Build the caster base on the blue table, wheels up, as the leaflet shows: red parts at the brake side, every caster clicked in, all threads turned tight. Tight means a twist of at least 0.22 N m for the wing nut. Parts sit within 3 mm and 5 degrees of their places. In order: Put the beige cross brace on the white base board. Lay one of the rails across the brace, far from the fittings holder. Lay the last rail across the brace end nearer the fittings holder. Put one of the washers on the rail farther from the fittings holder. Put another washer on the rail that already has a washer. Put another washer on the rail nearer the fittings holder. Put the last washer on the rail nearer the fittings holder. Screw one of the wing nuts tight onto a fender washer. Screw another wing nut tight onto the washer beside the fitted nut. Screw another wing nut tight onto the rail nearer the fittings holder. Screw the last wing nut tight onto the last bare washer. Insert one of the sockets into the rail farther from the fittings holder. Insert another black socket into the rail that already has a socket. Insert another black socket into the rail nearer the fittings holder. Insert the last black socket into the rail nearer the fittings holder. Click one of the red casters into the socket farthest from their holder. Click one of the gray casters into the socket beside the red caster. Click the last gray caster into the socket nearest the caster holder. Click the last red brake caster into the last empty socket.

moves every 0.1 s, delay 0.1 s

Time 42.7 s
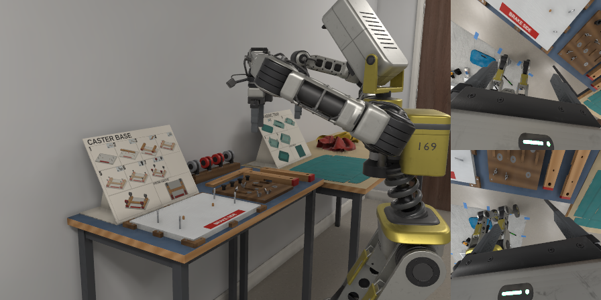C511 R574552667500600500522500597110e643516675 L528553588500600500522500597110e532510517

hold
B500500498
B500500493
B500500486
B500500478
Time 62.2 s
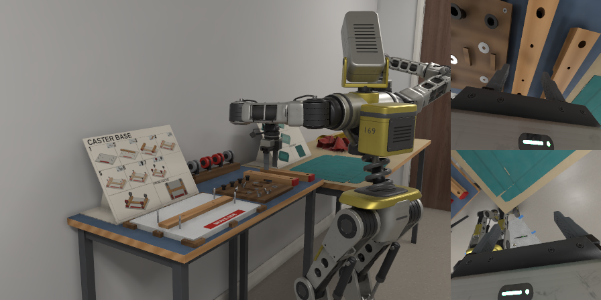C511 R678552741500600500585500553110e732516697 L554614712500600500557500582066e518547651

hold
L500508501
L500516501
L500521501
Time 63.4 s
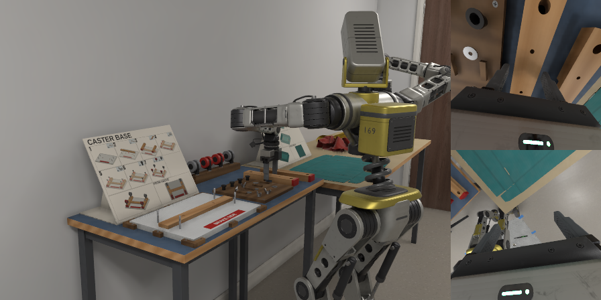C511 R678552741500600500585500553110e732516697 L554625713500600501557500582066e519553652

L500500500500500500460
L500500500500500500490
L500495500500500500490
L500485500500500500490e499488501
L498471497
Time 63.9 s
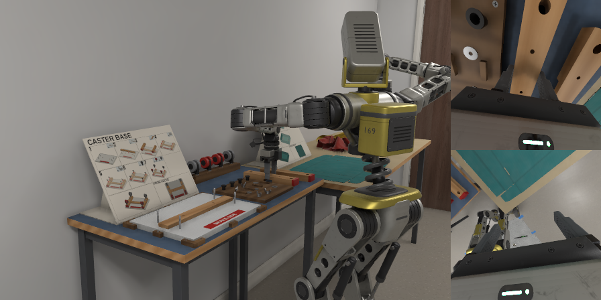C511 R678552741500600500585500553110e732516697 L554625713500600500557500582048e519553652

L493459491
L486461478
L477473464
L471487454
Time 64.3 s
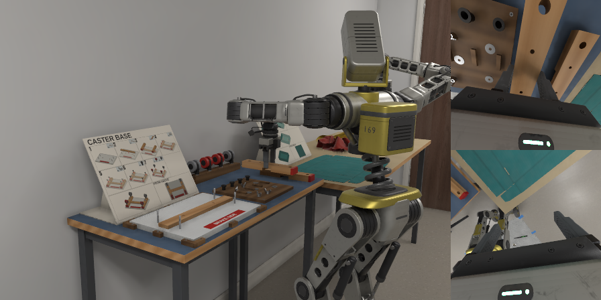C511 R678553741500600500585500553110e732516697 L551610708500600501557499582048e514545647

L467496448
L466499445e480496439
L465500444e486495436
L465500445
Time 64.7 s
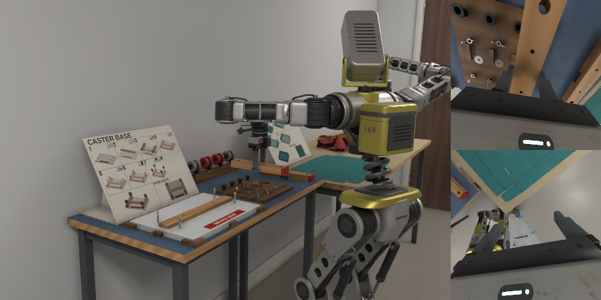C511 R678552741500600500585500553110e732516697 L537607687500600501557499582048e504542623

L465500444
L465501444
L466500445499500500500
L466500445
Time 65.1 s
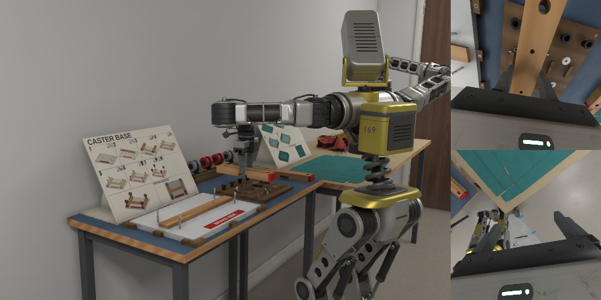C511 R678552741500600500585500553110e732516697 L522607663500600501557499582048e503542594

L465500445
L465500445
L466499445
L466499445e531502458
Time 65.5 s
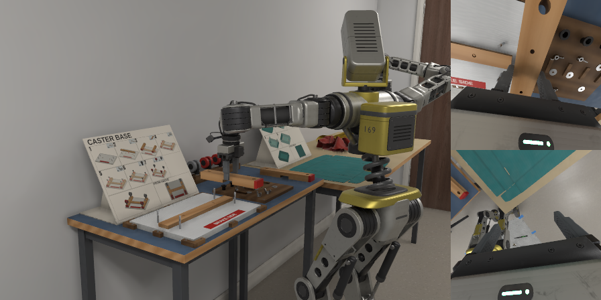C511 R678552741500600500585500553110e732516697 L507607640500600501558499582048e512542568

L465499445e530503465
L465500445e528503472
L466500445e523503479
L466500446
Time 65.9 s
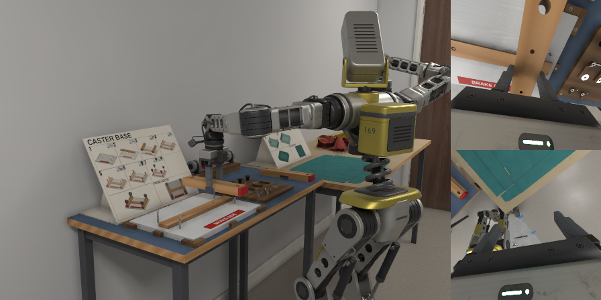C511 R678552741500600500585500553110e732516697 L494607619500600501557499582048e525543552

L466499446
L466499446
L467499448
L472499457e502502499
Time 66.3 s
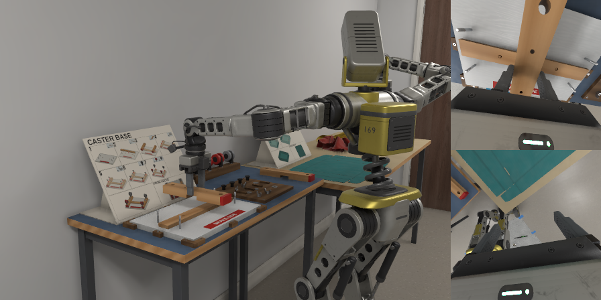C511 R678552741500600500585500553110e732516697 L477607592501600501557499582048e531543546

L479499469e499504501
L487499482
L495499493
hold
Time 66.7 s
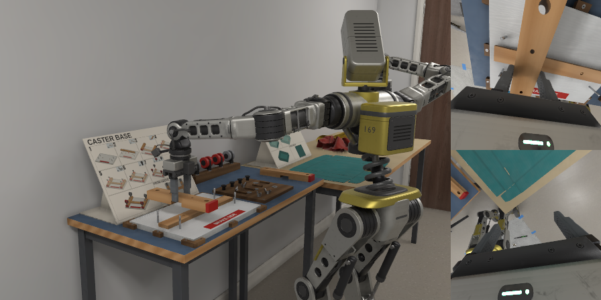C511 R678552741500600500585500553110e732516697 L468607578500600501557499582048e532544546

hold
hold
L495500494
L490501486
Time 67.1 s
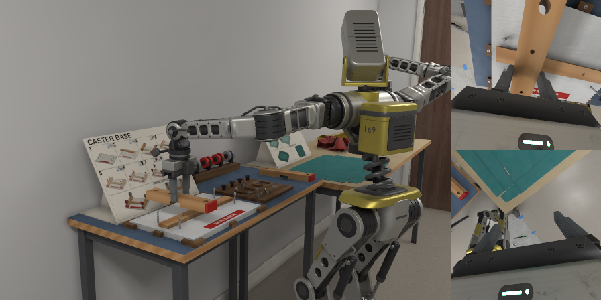C511 R678552741500600500585500553110e732516697 L467607578500600500557500582048e532544546

L486502480499500500500
L484503478
L487504482
L491505487
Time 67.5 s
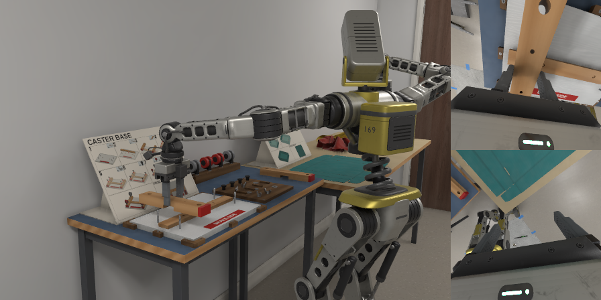C511 R678552741500600500585500553110e732516697 L462608570500600500558500582048e529543548

L495506493
L498508498
L500511501
L501515500500500500500
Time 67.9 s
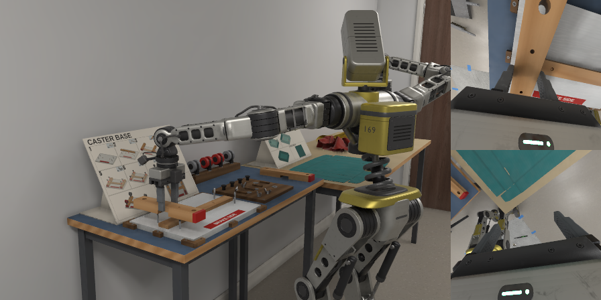C511 R678552741500600500585500553110e732516697 L459611567500600500558500582048e528544549

L500516500
L500516500
L500513501
L500510500
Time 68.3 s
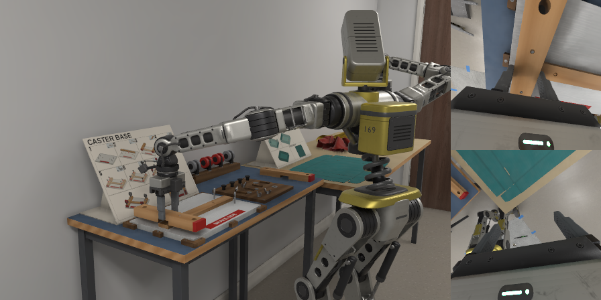C511 R678552741500600500585500553110e732516697 L459618567500600500558500582048e527544550

L500506500
hold
hold
L500500500
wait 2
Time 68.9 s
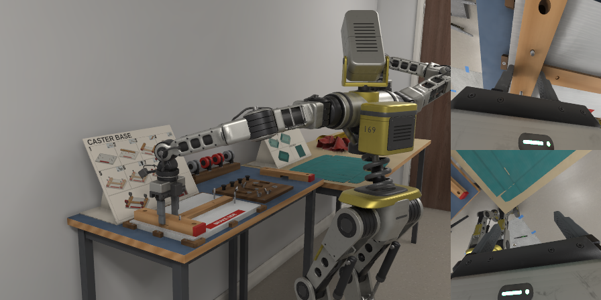C511 R678552741500600500585500553110e732516697 L459621567500600500558500582048e526544551

hold
L500499500
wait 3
L500500500500500500518
hold
hold
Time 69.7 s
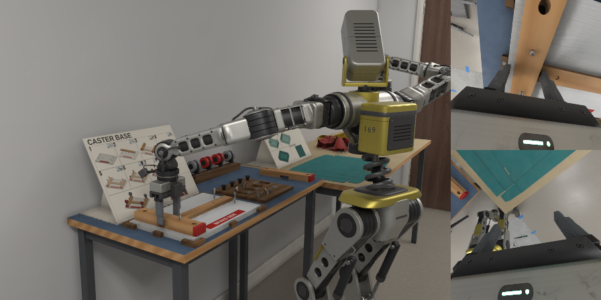C511 R678552741500600500585500553110e732516697 L459621567500600500558500582066e526544551

L500495500
L500486500
L504477505
L509471513
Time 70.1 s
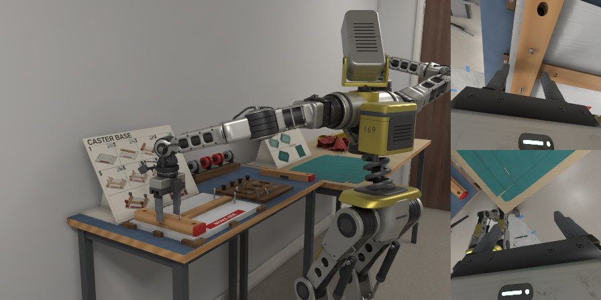C511 R678552741500600500585500553110e732516697 L459617567500600500558500582066e527544550

L518476525
L526489537
L533498547e507501495
L537500554e503503498
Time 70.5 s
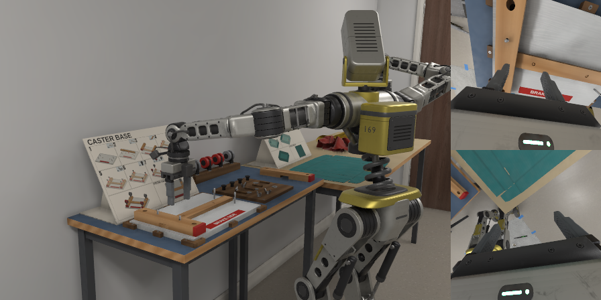C511 R678552741500600500585500553110e732516697 L468609579499600499558501582066e531542546

L539500556
L539501556
L539501557
L539501557
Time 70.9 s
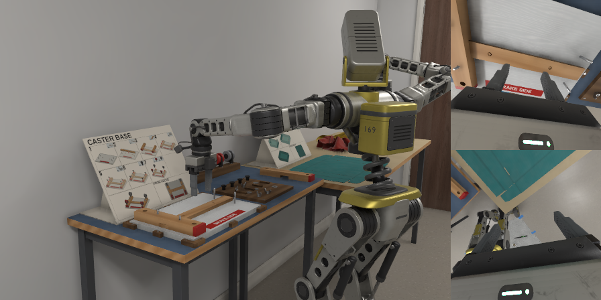C511 R678552741500600500585500553110e732516697 L483609600499600499558501582066e530542547

L539500557501499499500
L539500557
L539500557
L539501556
